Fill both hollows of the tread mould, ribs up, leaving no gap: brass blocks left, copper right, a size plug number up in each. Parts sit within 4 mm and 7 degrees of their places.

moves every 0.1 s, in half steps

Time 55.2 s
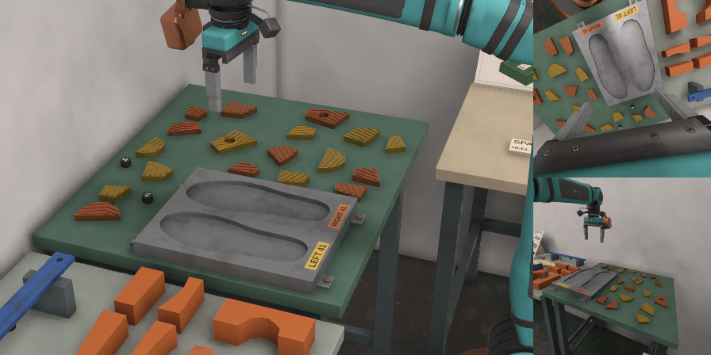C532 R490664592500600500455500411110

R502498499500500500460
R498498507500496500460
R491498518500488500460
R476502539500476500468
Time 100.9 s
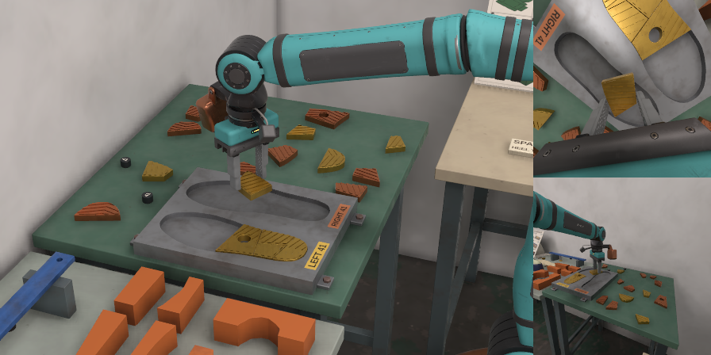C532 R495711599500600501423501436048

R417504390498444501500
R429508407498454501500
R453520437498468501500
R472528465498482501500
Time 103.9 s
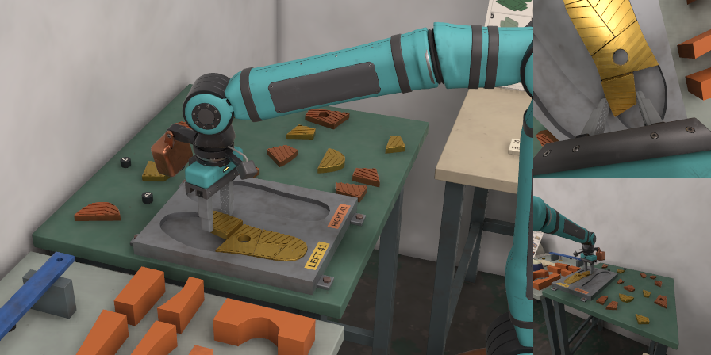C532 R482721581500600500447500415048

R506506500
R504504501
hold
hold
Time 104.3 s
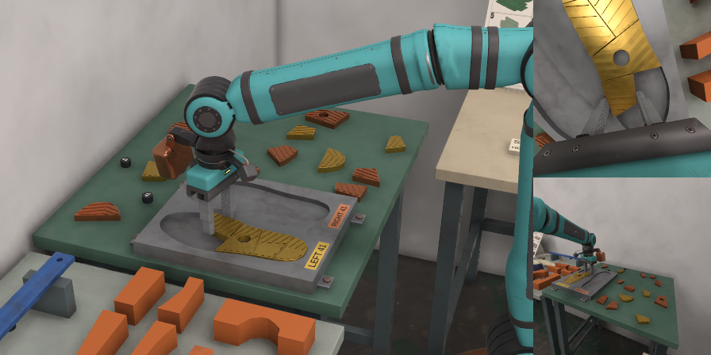C532 R482722581500600500447500415048

hold
hold
R503498501500500500510
R503498501500500500507
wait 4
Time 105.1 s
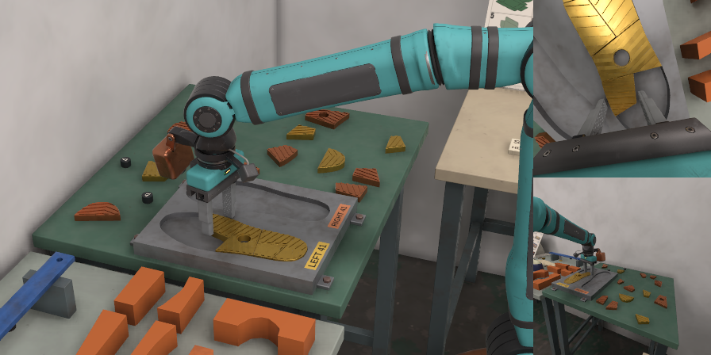C532 R482722581500600500447500415055

R502494499
R502486499
R506478505
R509472516501498502500
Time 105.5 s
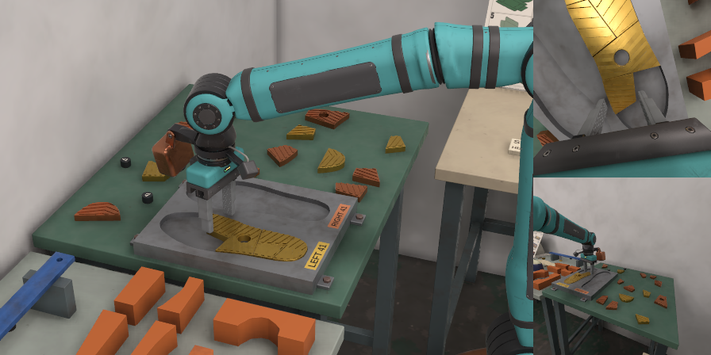C532 R483721581500600500447500415055

R520470538500496500500
R531470566500494500500
R544474595500490500496
R555478623500488500500
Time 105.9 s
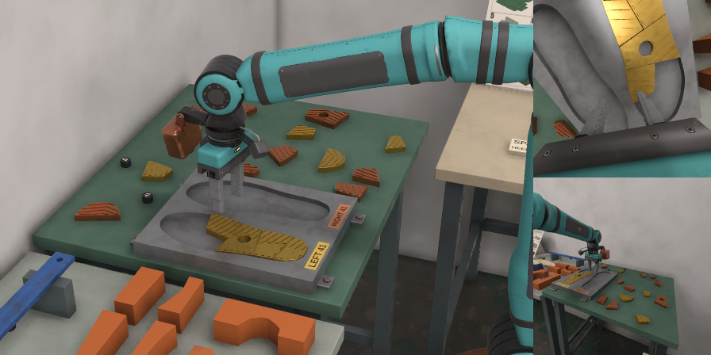C532 R487716592500600500450500413051

R565482641500486500500
R568486651500486500500
R570488652500486500500
R570492652502486499500
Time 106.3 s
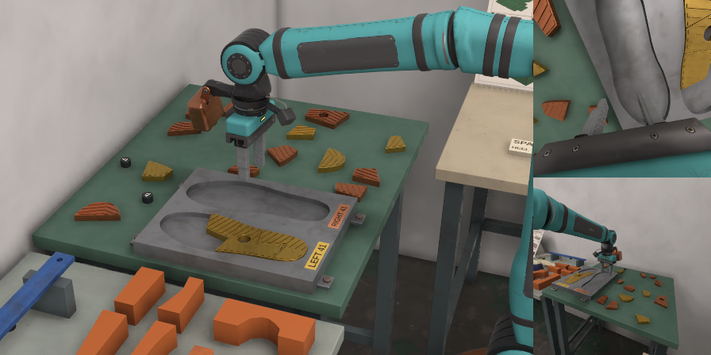C532 R498714617500600499457499410051

R571494654502486499500
R569496654502486499500
R569498654502486499500
R569502654502486499500
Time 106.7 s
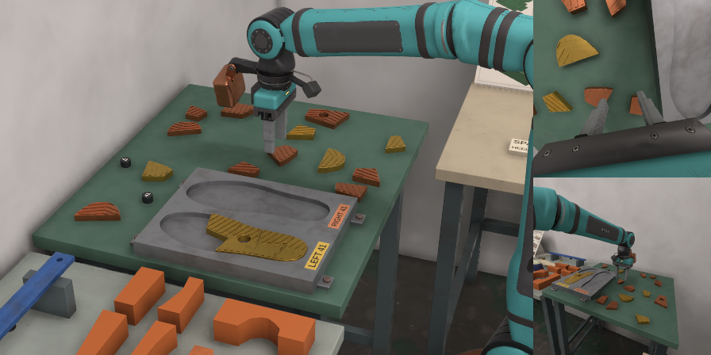C532 R509714642500600499465499406051

R571506654502486499500
R570508652502486499500
R565510643504486499500
R558514626504488499500
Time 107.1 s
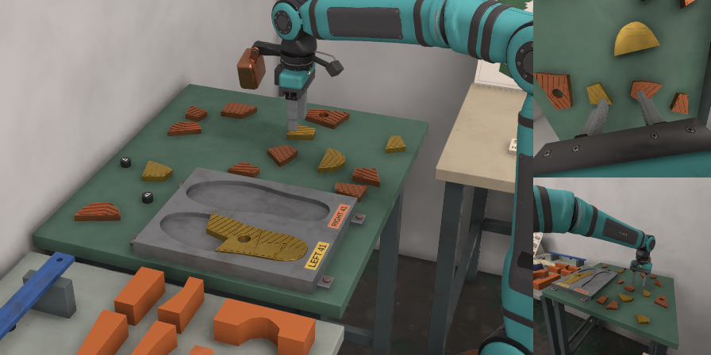C532 R520716666499600499472499404051

R545522597
R528530563502494499500
R514534531
R505530511
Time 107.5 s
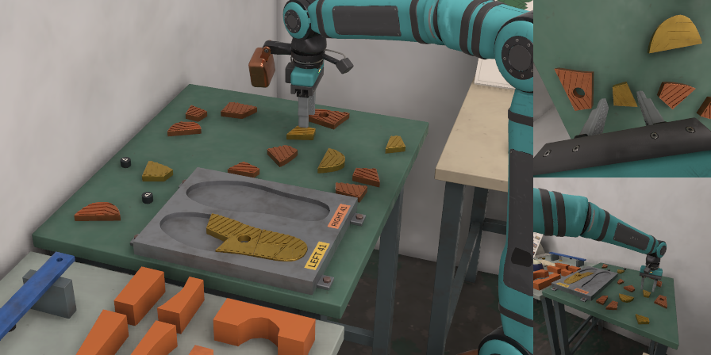C532 R524721677500600499475499403051

R503520501
hold
hold
hold
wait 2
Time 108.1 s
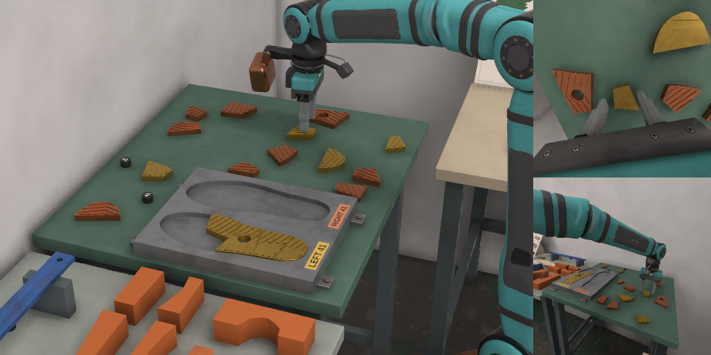C532 R524723677500600500475500403051

hold
R499498496
hold
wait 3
R501510497
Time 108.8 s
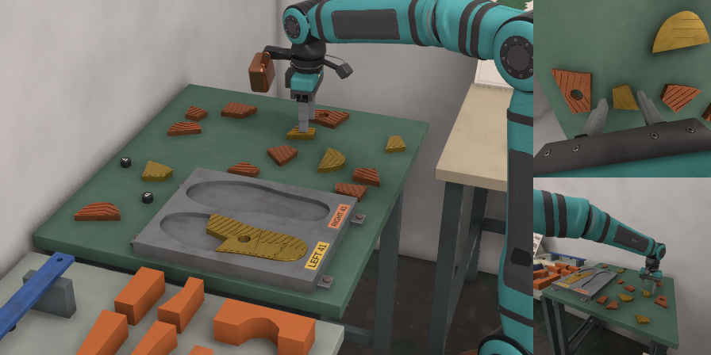C532 R524723677500600500475500403051

R501520497
R501526497
R501522497
R501512497
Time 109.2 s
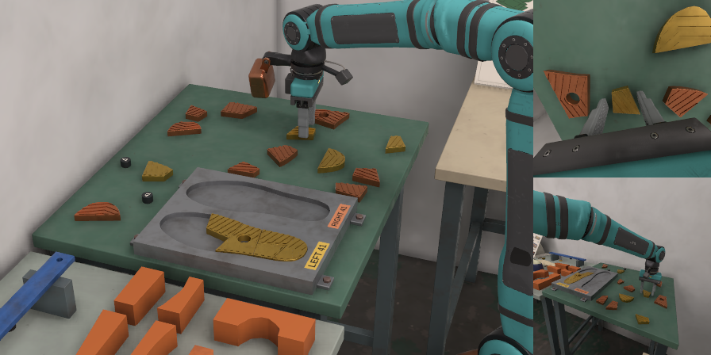C532 R524727676500600500475500403051

R501504497500500500460
R501500497500500500460
R501498497500500500460
R501498497500500500490
R501496496500500500490
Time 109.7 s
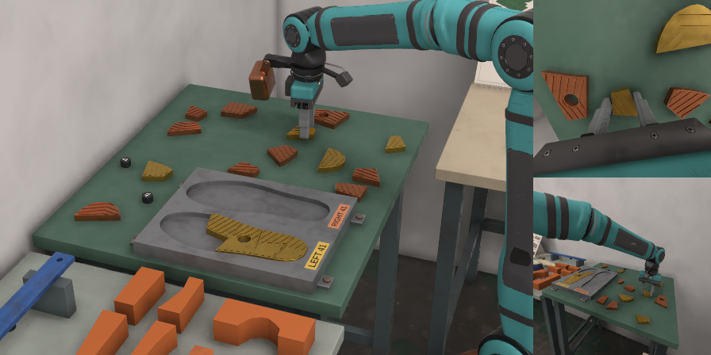C532 R524727676500600500475500403039

R497484490500504500490
R494472481500508500500
R483458457500518500500
R472452431500528500500
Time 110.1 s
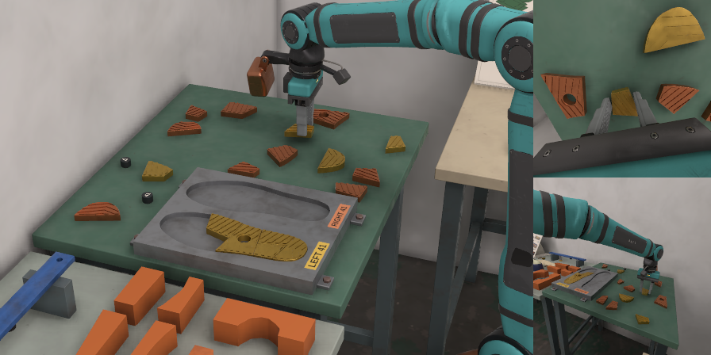C532 R523724673500600499470500405039

R459450402501540502500
R452454379501550502500
R448460365500556500500
R444466360500560500500
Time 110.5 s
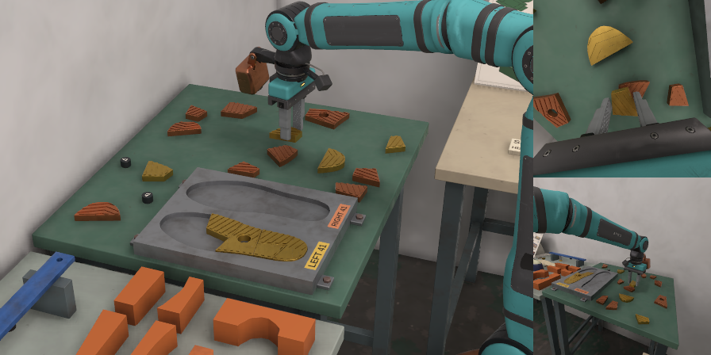C532 R515717654500600500444500417039

R443472358500560500500
R443476357498560501500
R443480357498560501500
R441482357498560501500
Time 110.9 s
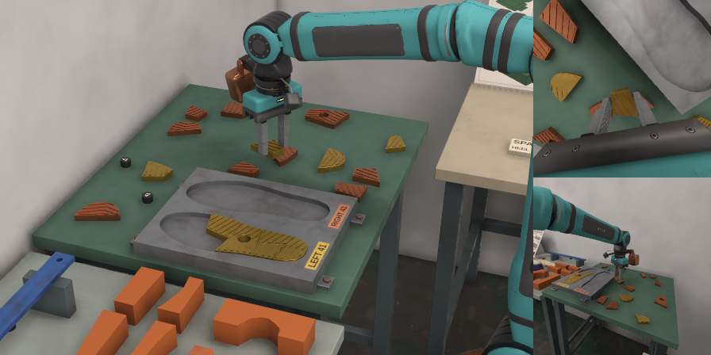C532 R505713631500600500420500441039

R441484357499562503500
R443486357499562503500
R443488357498562501500
R443492357498560501500
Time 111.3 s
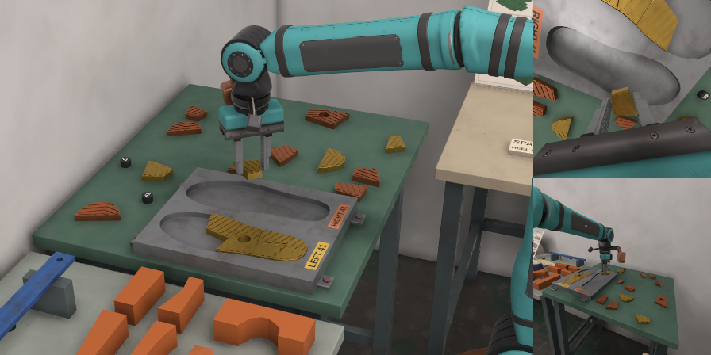C532 R497712610500600500405500468039

R441494357498560501500
R441496357498560501500
R441498357498562501500
R444500360498560501500
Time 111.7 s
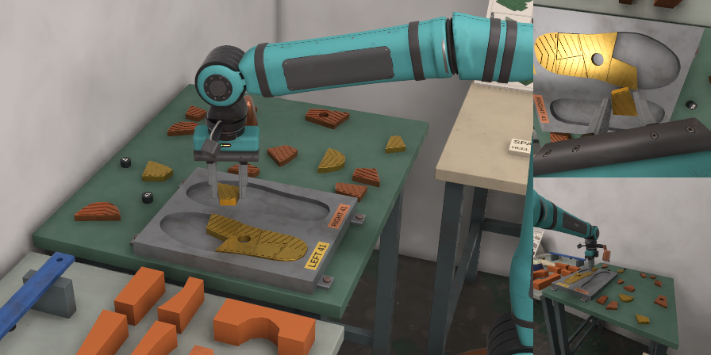C532 R486711584500600500400500506039

R450504373498554501500
R458508392498546501500
R471520427498532501500
R483530459
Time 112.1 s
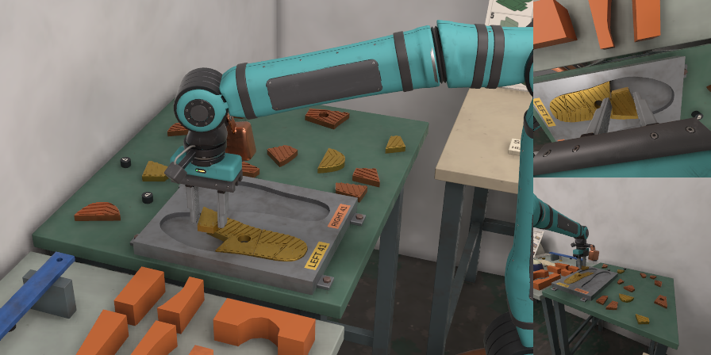C532 R479714568500600500405500531039

R495530483
R498524494500502500500
R502512499
hold
